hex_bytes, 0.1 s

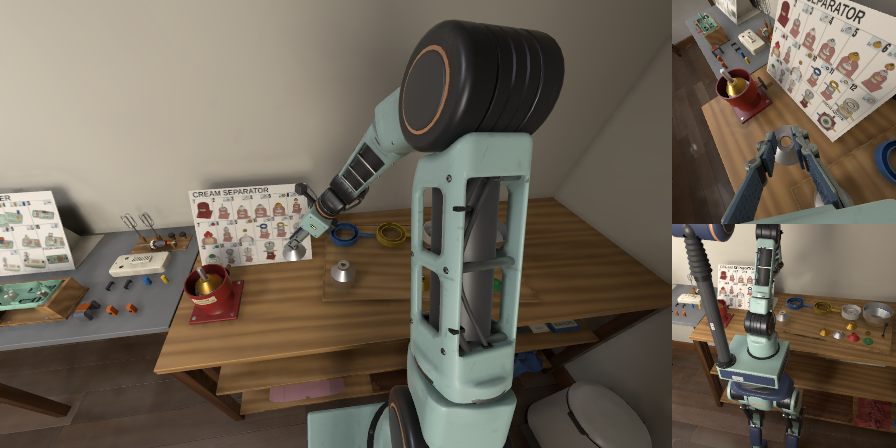R -129 527 507, -56 81 16, 28 0 96, 27. Base. Camera 761, 0 67 74, 100 0 0

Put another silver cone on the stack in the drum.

8ED76A85D800800800D90800800800
